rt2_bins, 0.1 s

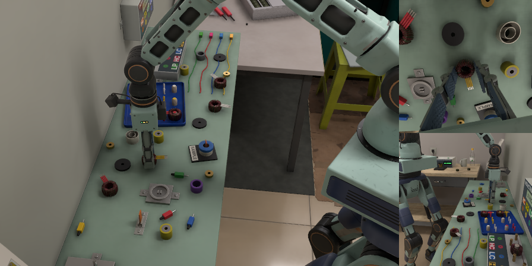R 553 192 32, -1 0 -100, 66 -75 -1, 39. Camera -100 834 933, 45 -59 -67, -79 -61 1

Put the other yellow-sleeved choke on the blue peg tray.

0 128 128 130 128 128 128 254
